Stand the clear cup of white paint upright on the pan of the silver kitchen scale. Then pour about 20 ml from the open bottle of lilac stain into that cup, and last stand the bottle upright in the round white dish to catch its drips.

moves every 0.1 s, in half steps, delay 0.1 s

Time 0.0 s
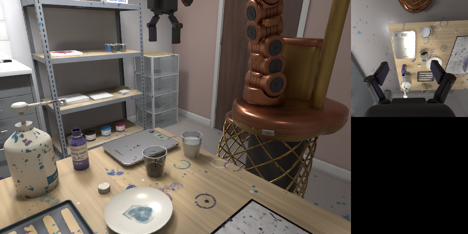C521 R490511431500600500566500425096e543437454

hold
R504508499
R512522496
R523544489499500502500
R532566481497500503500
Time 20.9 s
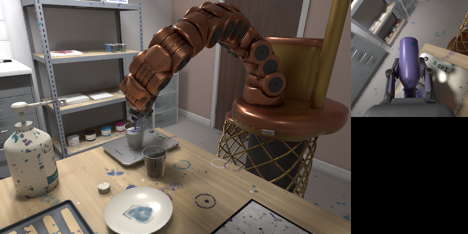C521 R470569441489554583589542484042e517500413

hold
hold
hold
hold
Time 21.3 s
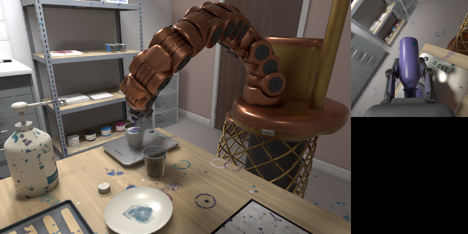C521 R470569441489554583589542484042e517500413

hold
hold
hold
hold
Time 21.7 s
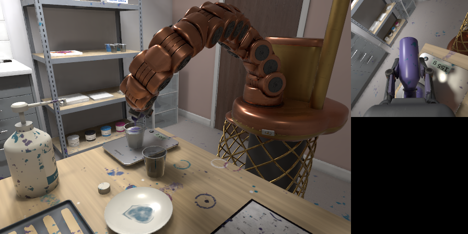C521 R470569441489554583589542484042e517500413

hold
hold
hold
hold
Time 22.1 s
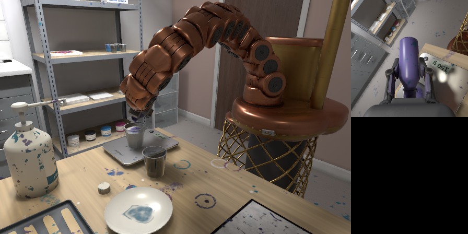C521 R470569441489554583589542484042e517500413

R499506502486500504500
R499514502470500507500
R500512500461498510500
R500510500461498510500
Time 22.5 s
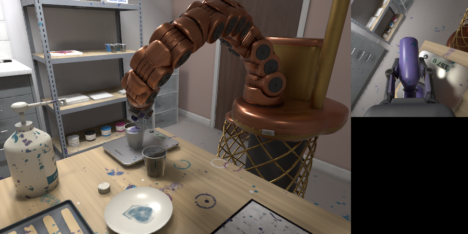C521 R470571441487567573588542477042e520492415

R503506499461500510500
R499504496463500508500
R501502498477500505500
hold
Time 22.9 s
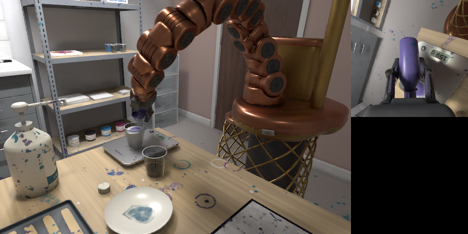C521 R470572441483581556585540467042e524482421

hold
hold
hold
hold
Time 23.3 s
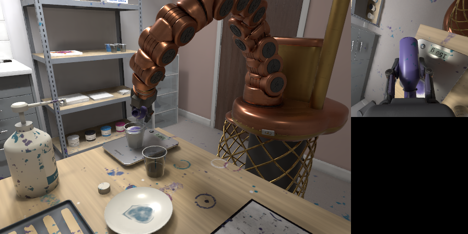C521 R470572441483582554585540467042e524482421

hold
R500500500499500502500
R501500498495500502500
R501500498491500501500
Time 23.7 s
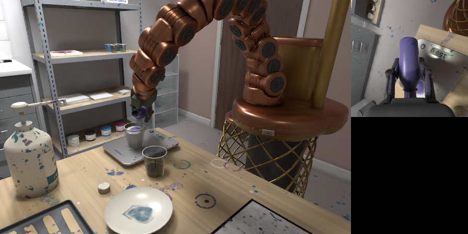C521 R470572441482582554585541467042e525481421

R499502497484500503500
R498500495477500507500
R498490493470500508500
R498476487465500509500
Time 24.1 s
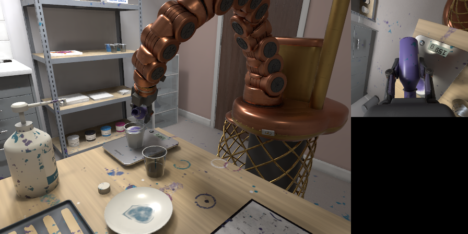C521 R470573440479588542584538461042e526475426

R502462475468502508500
R504450459470502508500
R504446440469504510500
R506450428471504509500
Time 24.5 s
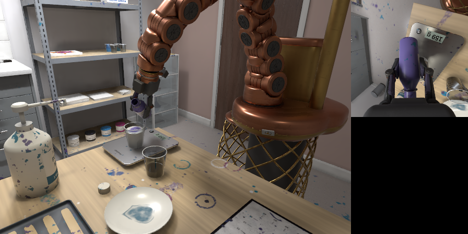C521 R470564433473594520581533451042e531464434

R509462414472504507500
R509470406471504509500
R509480401471506509500
R510486400471504509500
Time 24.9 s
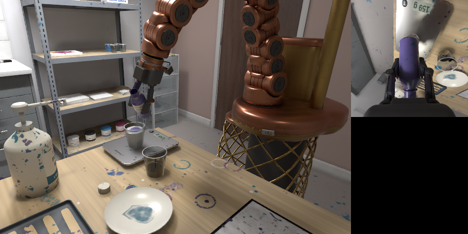C521 R472555411466594499576527441042e537460433

R510494400471504509500
R510498400471504509500
R508504399471504509500
R509508401471504509500
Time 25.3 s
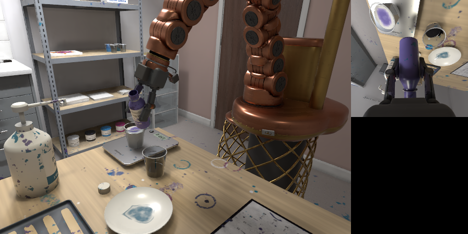C521 R474555390460590482573519434042e540462427

R509514401471504511500
R511522402471504511500
R510530404471504509500
R509536408471504509500
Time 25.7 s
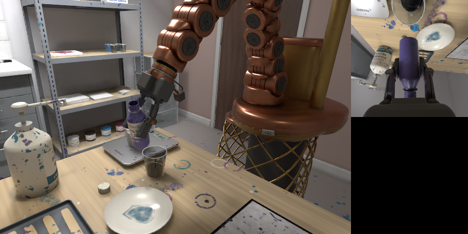C521 R476558371454583467569511429042e542469418

R508546416473504510500
R507558426476504509500
R505562443483502507500
R504558457488502504500
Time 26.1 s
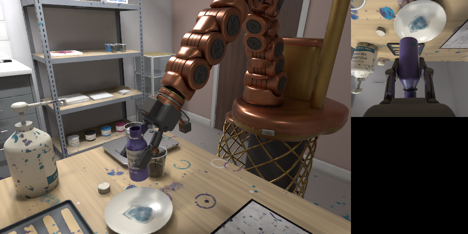C521 R478570352448572455567501425042e542481408

R504546476
R502534488
R501514496
hold
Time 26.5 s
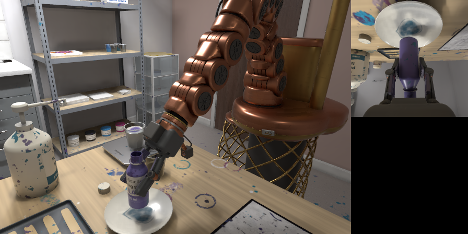C521 R478577349447570453566500425042e541487404

hold
R500502500
hold
hold
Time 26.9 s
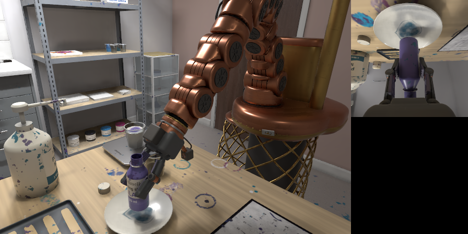C521 R478577349447570453566500425042e541487404

hold
R499502502
hold
hold
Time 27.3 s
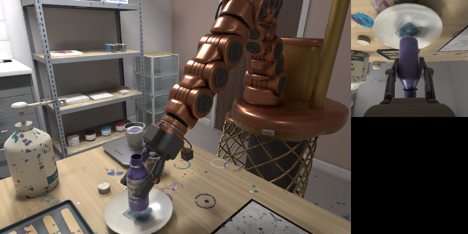C521 R478578349447571453566500425042e541487404

hold
hold
hold
hold
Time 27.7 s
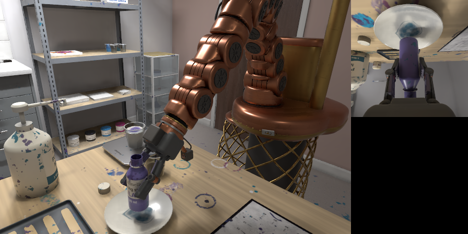C521 R478578349447571453566500425042e541487404

hold
hold
R500502500
R500506500
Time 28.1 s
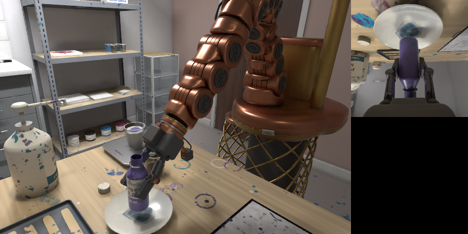C521 R478578349447571453566500425042e541488404

R500514500
R500518500
R500520500
R500520500
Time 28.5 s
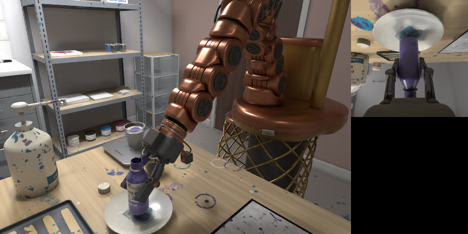C521 R478581349447571453566500425042e540490403

R500516500
R500508500
R500502500
hold
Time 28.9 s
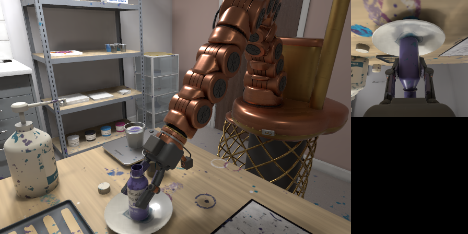C521 R478584349447571453566500425042e539492403

hold
R499500502500500500535
hold
R498500499
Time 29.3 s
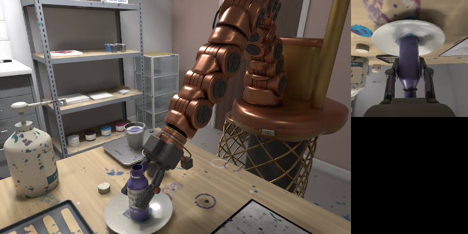C521 R478584349447571453566500425047e539492403

hold
hold
hold
hold
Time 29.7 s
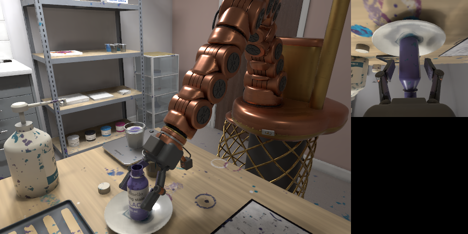C521 R478584349447571453566500425077e539492403

hold
R503496503
R510488508
R516474514
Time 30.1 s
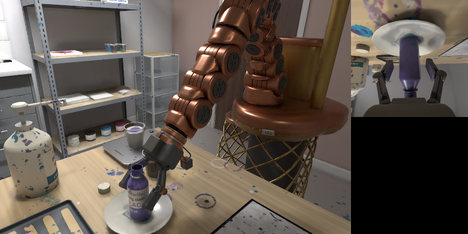C521 R479583350447571453566500425077e540490404

R526456524
R534442529
R537434534
R538430532
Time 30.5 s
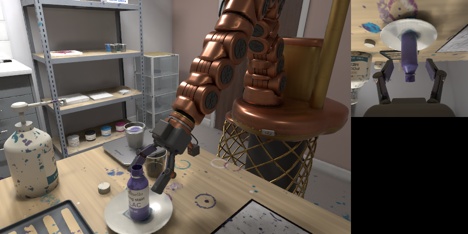C521 R485573355447570453566500425077e546479410

R534426531
R532428530503500499519
R529426527
R524436521
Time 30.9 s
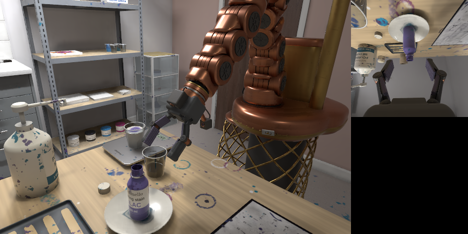C521 R492557361447570453567500425079e556466419

R514452513
R507472509
R504488506
hold
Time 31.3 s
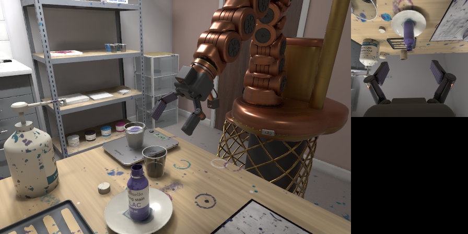C521 R495548364447571453566500425096e561461422

hold
hold
hold
hold
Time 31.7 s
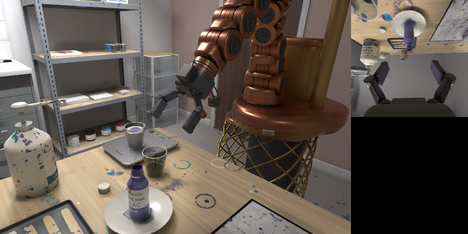C521 R495549364447571453566500425096e561461422

hold
hold
hold
hold
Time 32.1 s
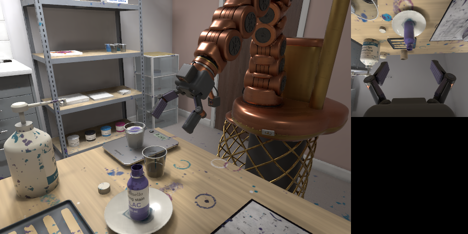C521 R495548364447571453566500425096e561461422

hold
hold
hold
hold
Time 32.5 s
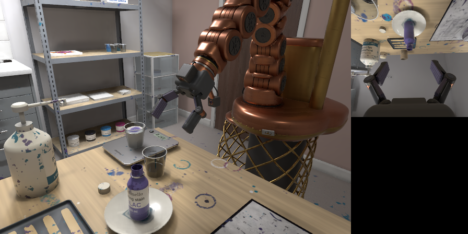C521 R495548364447571453566500425096e561461422

hold
hold
hold
hold
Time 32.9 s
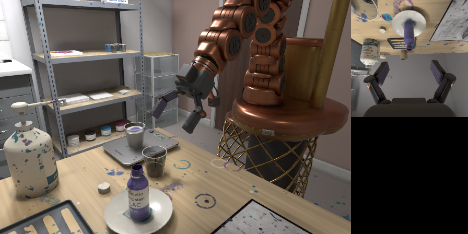C521 R495548364447571453566500425096e561461422

done
